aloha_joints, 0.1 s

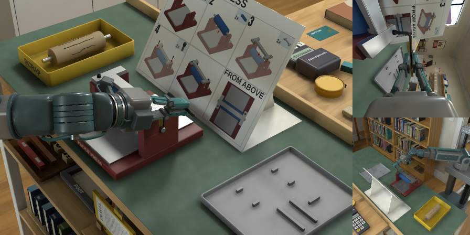R joints 42 96 32 32 55 -41 32, 655 -375 162, 95 -13 -29, 29 -4 96, 4. Torso joints 541. Base. Camera 70 -1090 832, 50 62 -60, 78 -62 0
[0.727, 1.679, 0.032, 0.032, 0.962, -0.711, 0.556, 0.04, 0.541, 0.000, 0.000, 0.000]

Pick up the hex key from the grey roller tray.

[0.758, 1.672, 0.041, 0.041, 1.060, -0.828, 0.439, 0.00, 0.541, 0.000, 0.000, 0.000]
